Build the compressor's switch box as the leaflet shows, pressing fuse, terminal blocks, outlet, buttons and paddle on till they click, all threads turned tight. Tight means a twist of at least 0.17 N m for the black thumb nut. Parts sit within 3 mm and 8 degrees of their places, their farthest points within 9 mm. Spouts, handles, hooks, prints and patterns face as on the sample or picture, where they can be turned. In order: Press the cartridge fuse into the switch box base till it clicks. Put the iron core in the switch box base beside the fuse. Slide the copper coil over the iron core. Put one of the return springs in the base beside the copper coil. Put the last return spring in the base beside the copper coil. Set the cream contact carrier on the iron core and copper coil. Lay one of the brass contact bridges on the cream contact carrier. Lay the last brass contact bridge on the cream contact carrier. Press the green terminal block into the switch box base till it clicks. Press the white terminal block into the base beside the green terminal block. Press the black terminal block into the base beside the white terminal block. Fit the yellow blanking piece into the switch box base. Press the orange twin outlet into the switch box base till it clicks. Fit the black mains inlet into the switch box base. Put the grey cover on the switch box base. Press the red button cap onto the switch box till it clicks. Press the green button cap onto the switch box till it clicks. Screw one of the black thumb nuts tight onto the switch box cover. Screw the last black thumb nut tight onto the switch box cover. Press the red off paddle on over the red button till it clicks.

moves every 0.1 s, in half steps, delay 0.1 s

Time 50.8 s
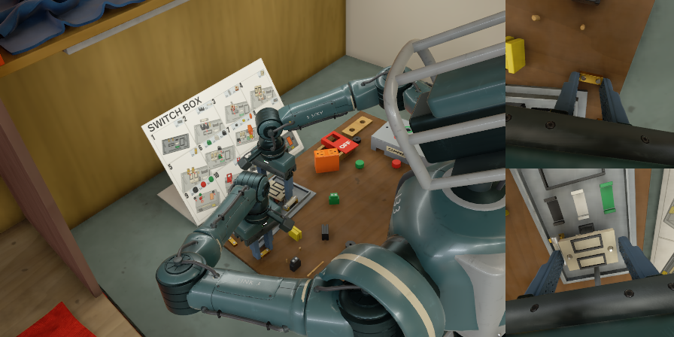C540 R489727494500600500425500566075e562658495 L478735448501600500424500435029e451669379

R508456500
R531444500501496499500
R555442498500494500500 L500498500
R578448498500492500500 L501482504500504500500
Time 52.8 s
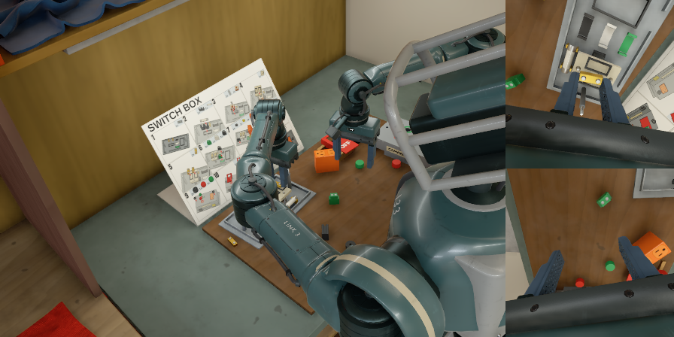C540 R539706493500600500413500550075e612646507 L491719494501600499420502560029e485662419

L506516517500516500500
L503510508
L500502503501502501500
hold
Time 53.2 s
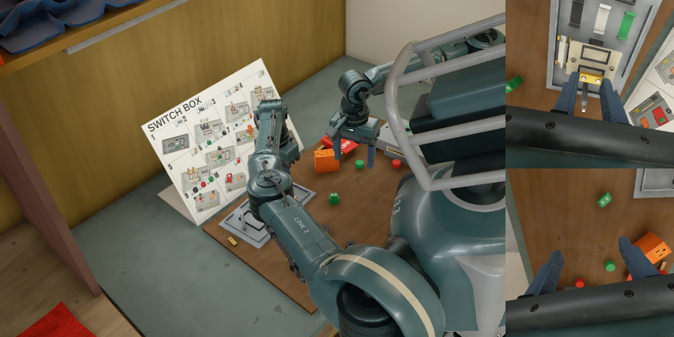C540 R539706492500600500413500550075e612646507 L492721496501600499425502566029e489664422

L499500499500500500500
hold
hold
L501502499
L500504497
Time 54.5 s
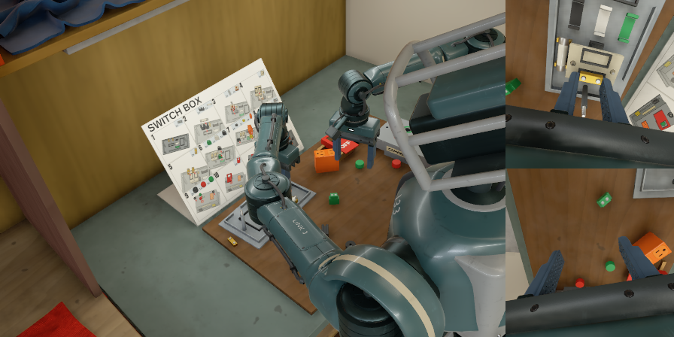C540 R539706492500600500413500550075e612646507 L492723496501600499424501565029e488665421

hold
L500506500
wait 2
L500502500
hold
L500500500
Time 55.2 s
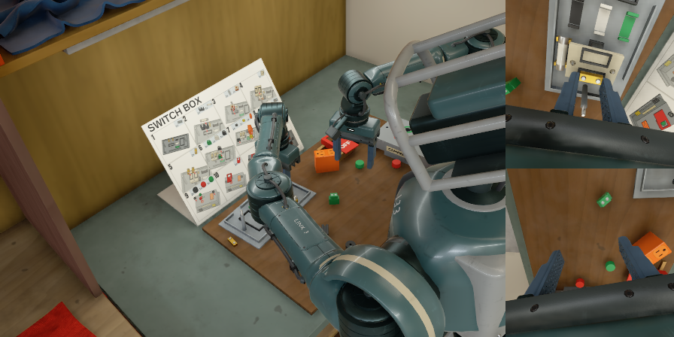C540 R539706492500600500413500550075e612646507 L492723496501600499424501565029e489665422

L501502501
hold
hold
L500502500
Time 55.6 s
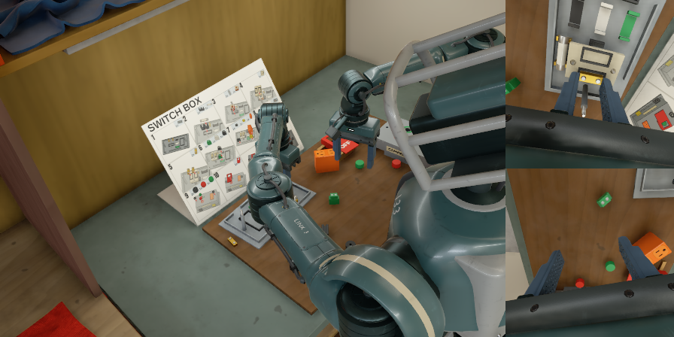C540 R539706492500600500413500550075e612646507 L492724496501600499424501565029e489665422

L499502499
hold
hold
hold
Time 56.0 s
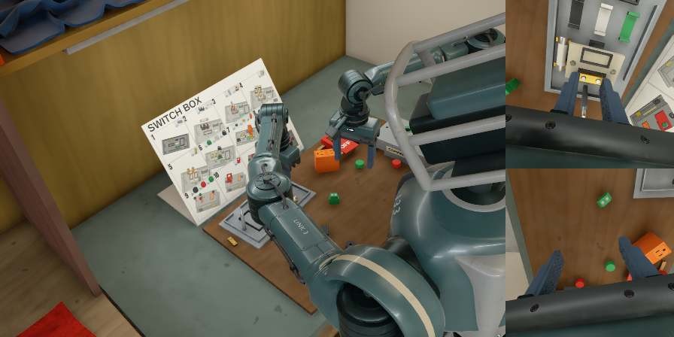C540 R539706492500600500413500550075e612646507 L492724496501600499424501565029e489665421

L500500500500500500510
L500500500500500500506
hold
L499490499
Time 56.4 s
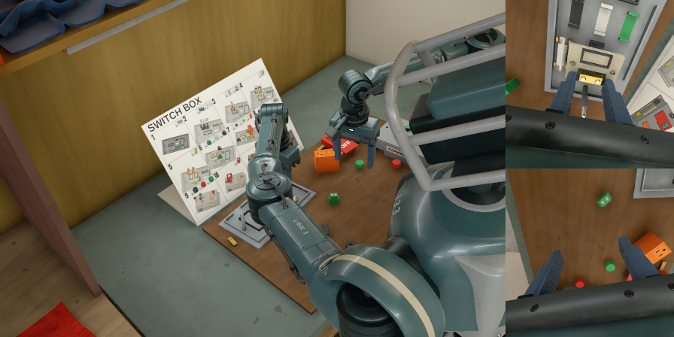C540 R539706492500600500413500550075e612646507 L492724496501600499424501565035e489665421

L497474497
L484466482500504500500
L464472459500508500500e436480465
L447482440500510500500e416482443
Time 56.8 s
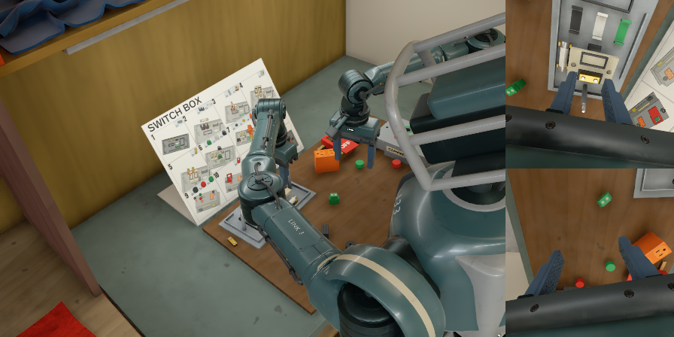C540 R539706493500600500413500550075e612646507 L488718492501600500426501568035e481661417

L437492427500510500500
L433500423499512499500
L430504420499514499500
L434512422499512499500
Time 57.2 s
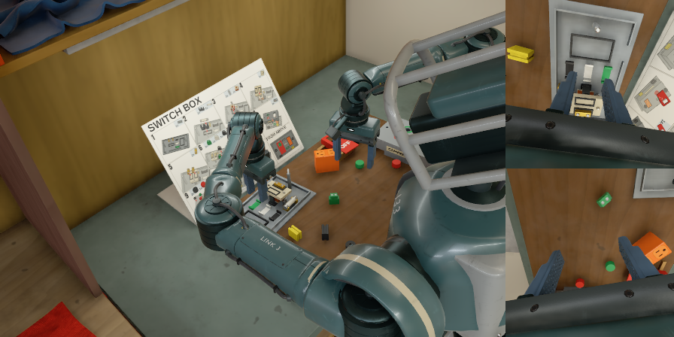C540 R539706492500600500413500550075e612646507 L475717477501600500432501573035e467661405

L433520423500512500500e447502423
L440528433500512500500
L453532445499508499500
L468534464499506499500
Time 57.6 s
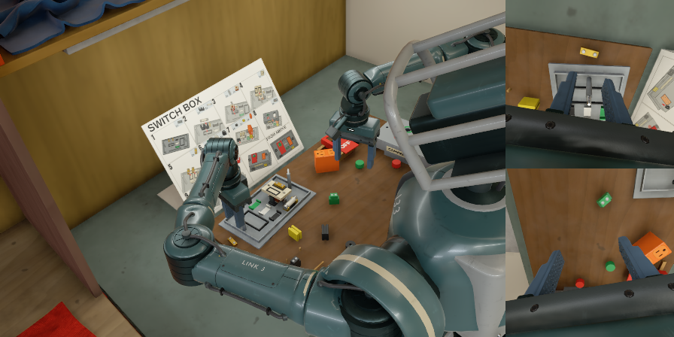C540 R539706492500600500413500550075e612646507 L461722461501600500439500579035e455662388

R500500500 L483530480
L494522492
hold
hold
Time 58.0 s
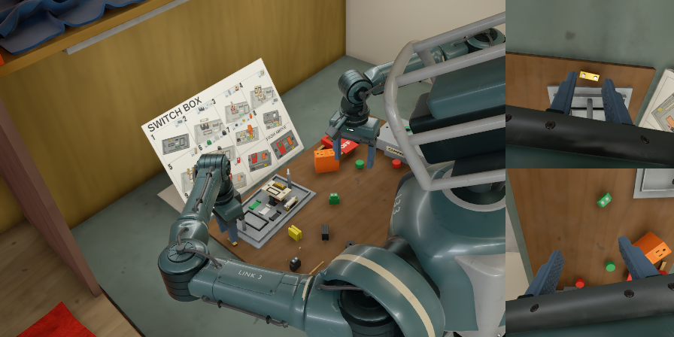C540 R539706492500600500413500550075e612646507 L458727457502600500440501580035e452665383

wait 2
L500516500500500500507
L500532500
L500536500
L499528501
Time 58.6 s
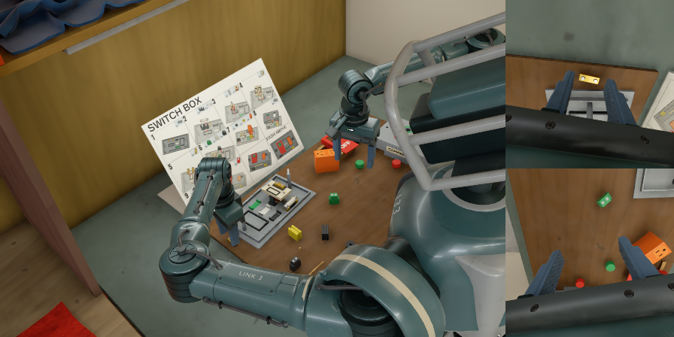C540 R539706492500600500413500550075e612646507 L458732457501600500440501580042e453668383

L500516500
hold
hold
hold
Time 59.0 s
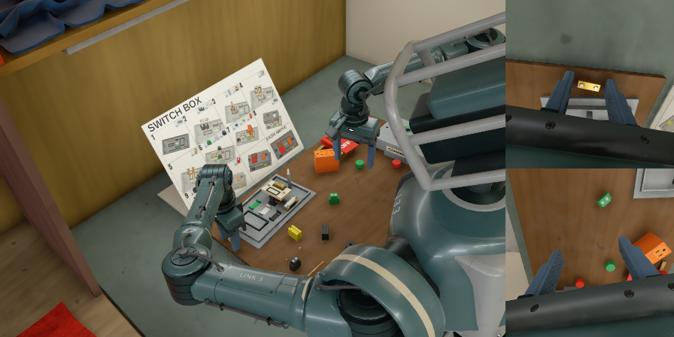C540 R539706492500600500413500550075e612646507 L458735457501600500440501580042e453669383

L500500500500502500484
hold
hold
hold
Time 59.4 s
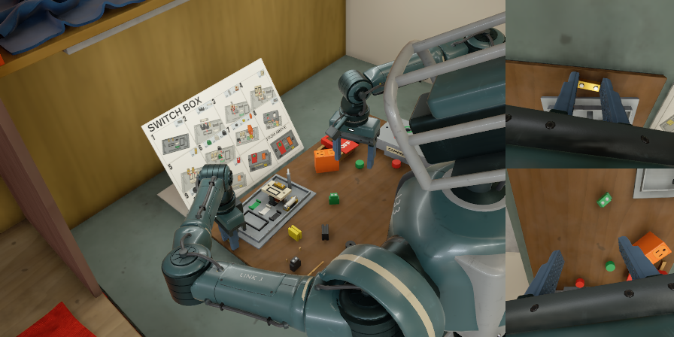C540 R539706492500600500413500550075e612646507 L458735457501600500441501581029e453669383

L500490500
L500472500500500500495
L499450501
L499430501e496462496
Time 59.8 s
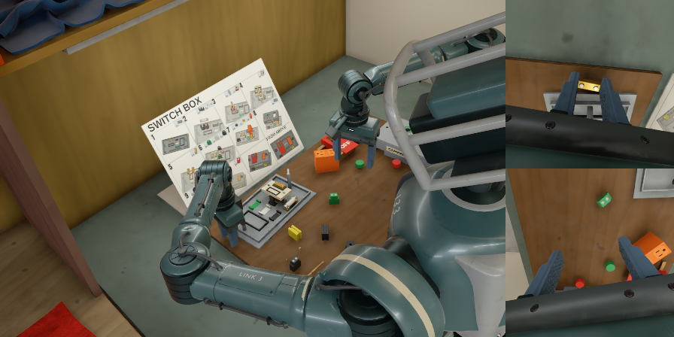C540 R539706492500600500413500550075e612646507 L458731457501600500441501581029e453668383

L507424507500498500500
L520432522499494501500
L537448542500492500500
L552462559500490500500
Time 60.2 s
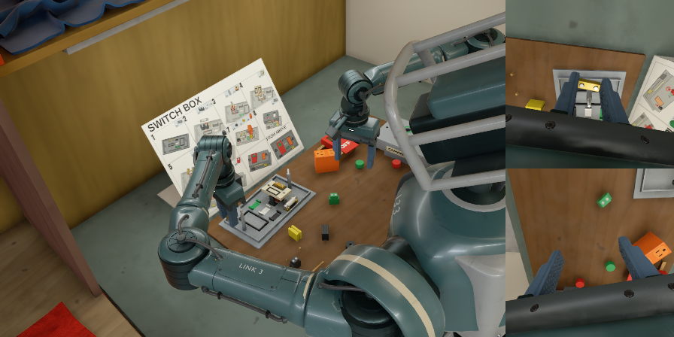C540 R539706492500600500413500550075e612646507 L461715461501600500439501579029e453660385

L560478570500488500500
L563492573500486500500e552492576
L562504571500486500500e556498569
L560516570501486501500e560506564
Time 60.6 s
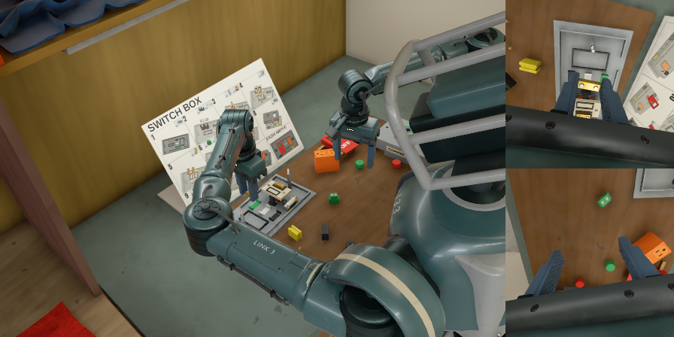C540 R539706492500600500413500550075e612646507 L474711476501600499431502573029e462658400

L552528559501488501500e557512556
L540534545501490499500
L526536531501494499500
L513530515
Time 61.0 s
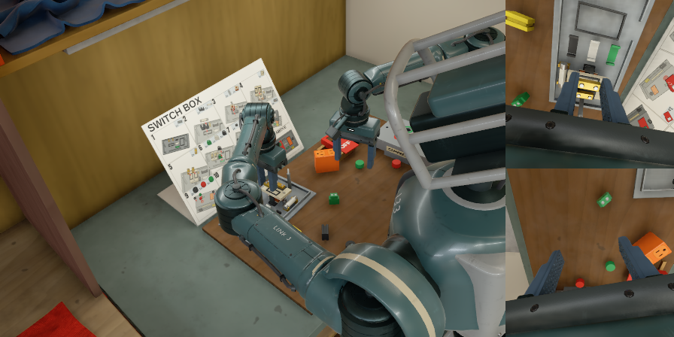C540 R539706492500600500413500550075e612646508 L485718488502600499425502566029e475660413

L506522506
hold
hold
hold
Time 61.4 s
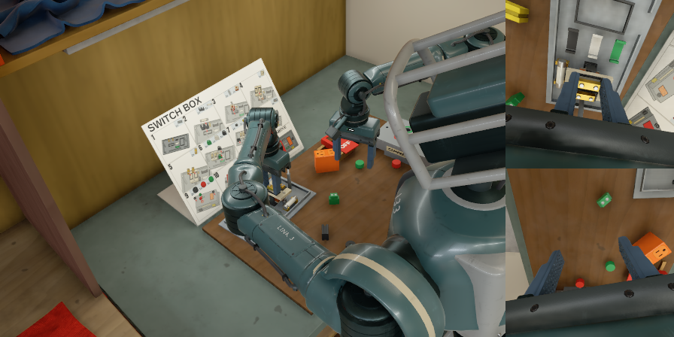C540 R539706492500600500413500550075e612646507 L486721489501600500425501566029e478663415

L499506499500498500500
L500512497
L501510499
L501506501
L500504503
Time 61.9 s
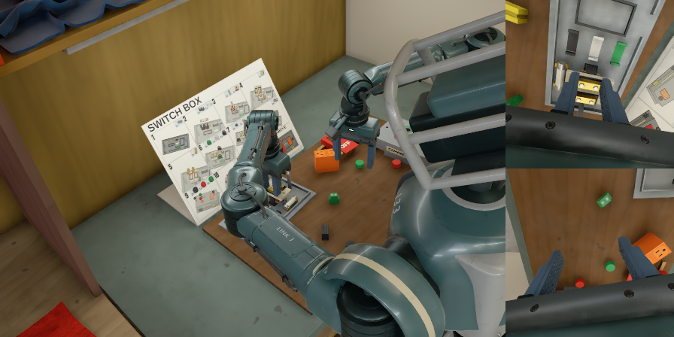C540 R539706492500600500413500550075e612646508 L486723489501600500425501566029e477664414

L500504503
hold
L500502500
hold
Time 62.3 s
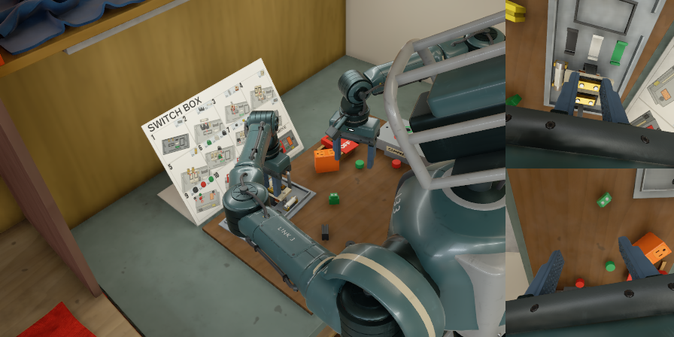C540 R539706492500600500413500550075e612646508 L486724489501600500425501566029e478664415

hold
R500500500500500500460 L500500500500500500510
R500500500500500500460 L500500500500500500506
R500500500500500500460
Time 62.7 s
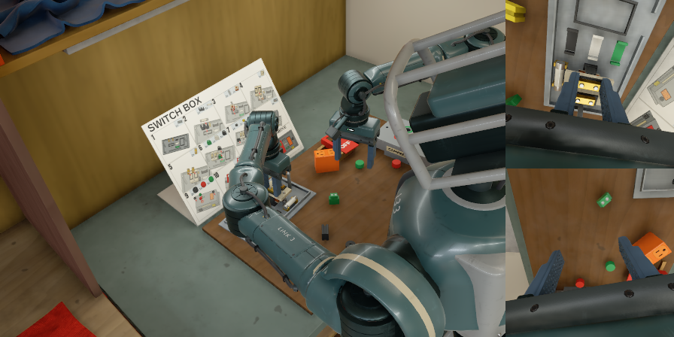C540 R539706492500600500413500550072e612646508 L486724489502600500425501566033e478664415

R500500500500500500462
hold
hold
hold
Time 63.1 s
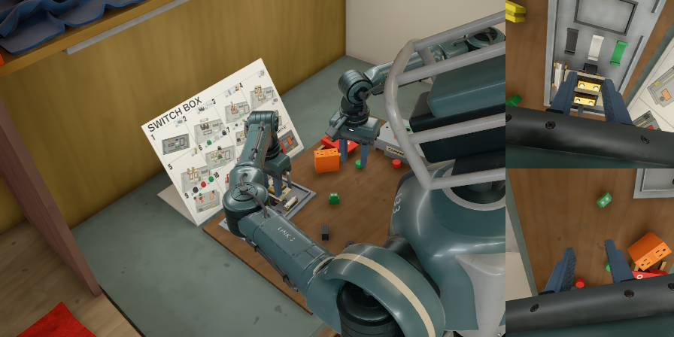C540 R539706492500600500413500550036e612646507 L486724489502600500425501566035e478664415

hold
L500492497
L503476494
R497498500500506500500 L507468479500502500500
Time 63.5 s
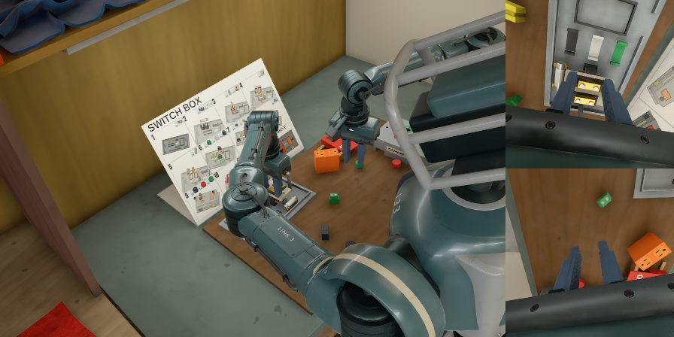C540 R539706492500600500413500550025e612646507 L486723489501600500425501566035e478664415

R491496497500518500500 L515472453500504500500
R486498495500532500500 L520478428500506500500e439482446
R482502493500544500500 L527484409500506500500
R479508493500552500500 L530492401500506500500
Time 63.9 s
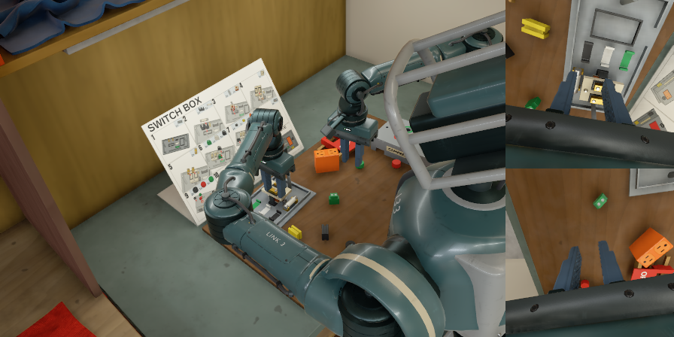C540 R537706492500600500424500565025e609645507 L489717477501600500427500568035e465660403

R477512492500556500500e470490499 L531494396499508499500
R477518492501558499500e472494500 L531498396499508499500
R476520490501558501500e475502500 L531500399497508500500
R477528492501556501500e473504499 L531504399497508500500
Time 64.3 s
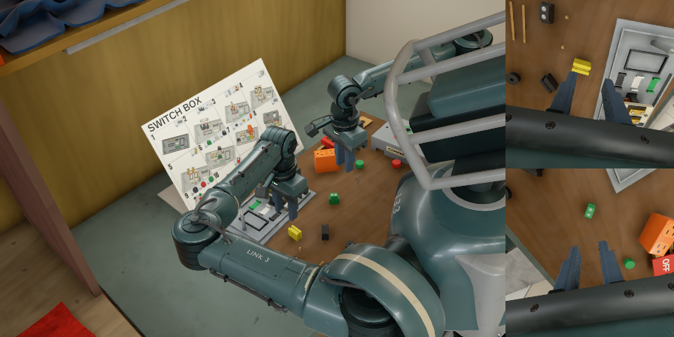C540 R532708490501600501453500588025e604644508 L495715457500600501430500572035e457659392

R476532493500556500500 L531506396499508499500
R479536493500550500500 L530508398499508499500
R484540493500540500500 L531512399499508499500
R491538497500526500500 L530516409499508499500
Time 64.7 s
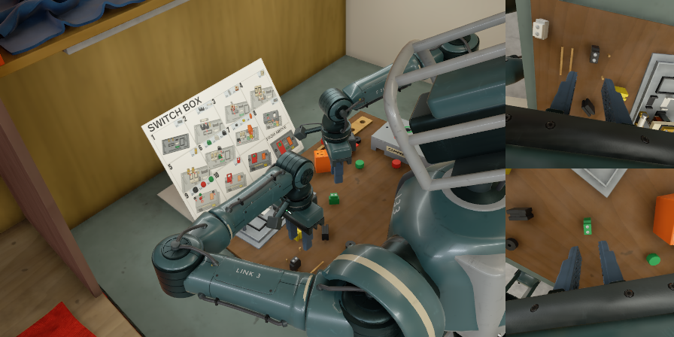C540 R527715488500600501492499600025e598646507 L502716435500600500435500576035e451660380

R496534499501512501500 L526518422497506500500e488502466
R499522499501504501500 L519520440497504500500
R499510499500502500500 L511520463
L505516483
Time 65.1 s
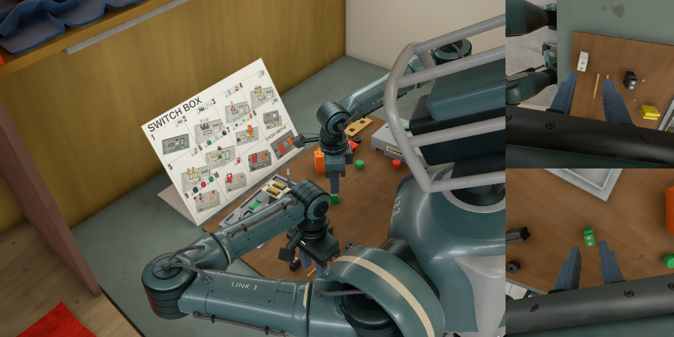C540 R526722488500600501505499600025e596650507 L507720417500600500438500579035e448661372

R500500500 L503510494
hold
L500500500
hold
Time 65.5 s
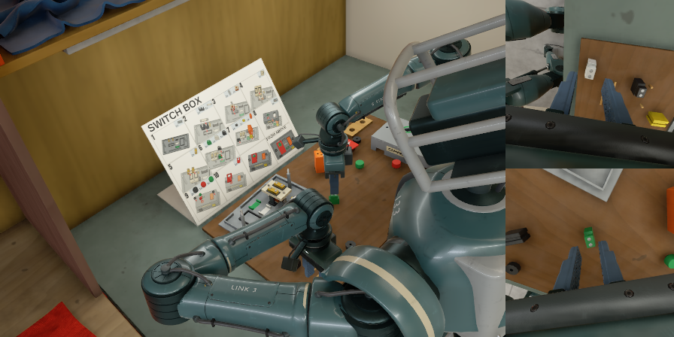C540 R526723488500600501506499600025e595650507 L508723415500600499439501579035e448663371

R500506500
R500518500500498500500
R501530501
R500538503500498500500
R499538501
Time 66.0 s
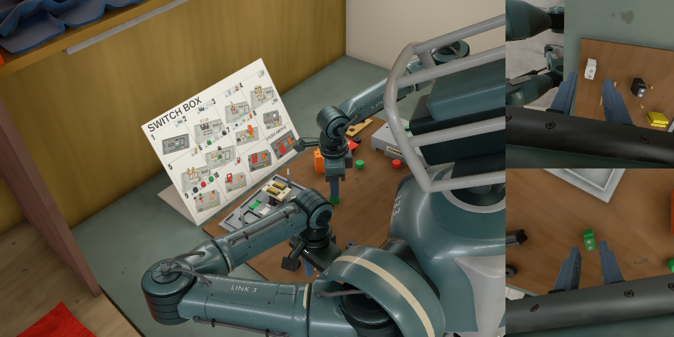C540 R526727488500600501505499600025e595653508 L508722415500600499439501579035e448663371

R500530500
R501518499
hold
hold
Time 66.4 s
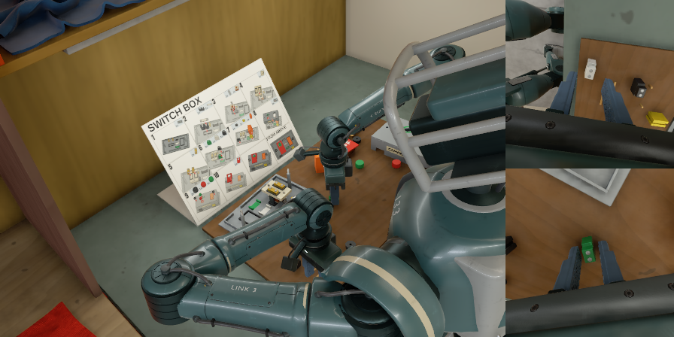C540 R526733488500600501504499600025e594655508 L508722415500600499438501579035e448663371

hold
R500500500500500500482
hold
hold
hold
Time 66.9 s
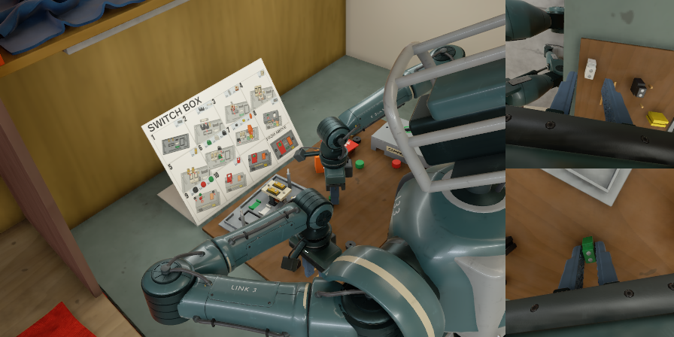C540 R526733488500600501504499600013e594655508 L508722415500600499439501579035e448663371

hold
hold
R497490500500498500500e500486500
R493470502500496500500
R479452502500490500500
